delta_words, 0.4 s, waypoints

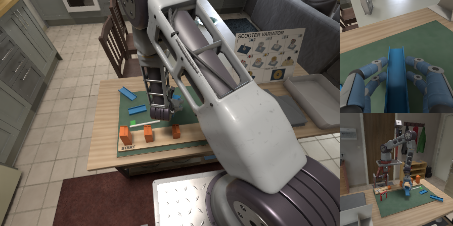R 22 643 525, 21 66 72, 96 0 -29, 34, tips 18 -25 147, 18 25 147, -18 28 147, -18 -28 147. Base. Head -8 55. Camera 736, 0 82 57, 100 0 0

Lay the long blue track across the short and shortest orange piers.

R right 26 up 23 near 33 tipnear 2 cw 17 tipleft 1 open 1t500500500i500500500m500493498r500509498 B500500500
